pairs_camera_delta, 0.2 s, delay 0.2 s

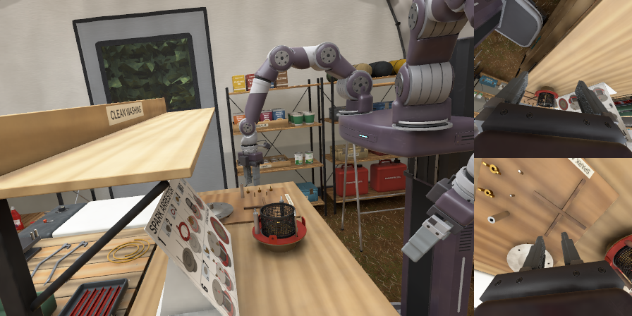R 63 95 1134, 10 97 22, 70 9 -71, 34. L 350 151 515, -17 77 61, -83 22 -51, 94. Base. Camera 1271, -10 -97 -23

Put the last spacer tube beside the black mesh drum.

R: position x=-36 y=+0 z=+91 rotation rx=+1.9 ry=+11.2 rz=+3.1 | L: position x=+0 y=+0 z=+0 | base forward=+0 left=+0 turn_left=+0.0
